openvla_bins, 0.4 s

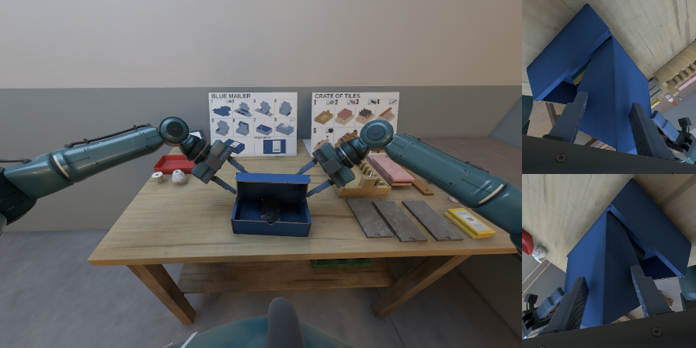R 122 29 495, -69 56 45, 56 81 -14, 51. L -62 22 501, 71 59 40, 61 -79 9, 50. Base. Head 6 37. Camera 455, 0 -80 -60

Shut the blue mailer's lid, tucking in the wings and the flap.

129 147 127 127 128 129 108 126 148 128 129 129 128 108 128 128 128 128 128
